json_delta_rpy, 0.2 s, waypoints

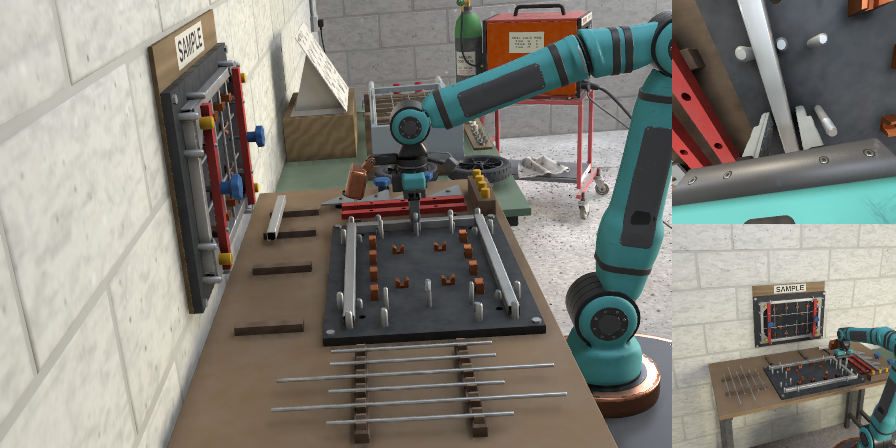R 466 20 29, 0 0 -100, -9 100 0, 33. Camera 380 1728 663, 14 -93 -34, -99 -12 -8

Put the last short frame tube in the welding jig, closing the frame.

{"arm": {"position": {"x": 0.0, "y": -0.1, "z": 18.0}}}
